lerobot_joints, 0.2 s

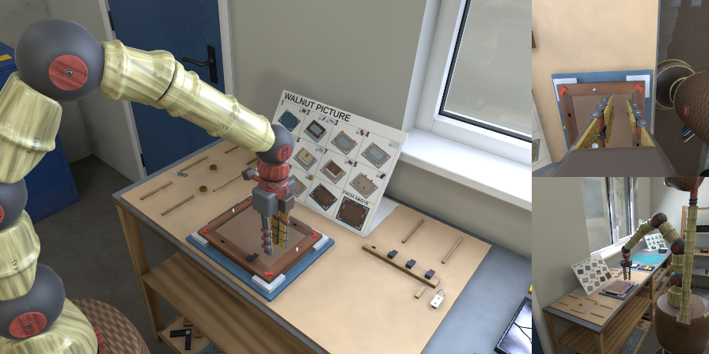R joints 18 4 29 99 0 49 73, 516 -154 879, 0 0 -100, -100 3 1, 26. Torso joints 80. Camera -37 -628 1597, 61 54 -58, 66 -75 -2
{"j1.pos": 17.9, "j2.pos": 4.0, "j3.pos": 28.6, "j4.pos": 98.8, "j5.pos": 0.3, "j6.pos": 48.8, "j7.pos": 73.3, "grip.pos": 20, "t1.pos": 79.6}

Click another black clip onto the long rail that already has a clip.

{"j1.pos": 20.7, "j2.pos": 11.1, "j3.pos": 26.5, "j4.pos": 90.7, "j5.pos": 0.1, "j6.pos": 51.7, "j7.pos": 70.6, "grip.pos": 20, "t1.pos": 79.5}
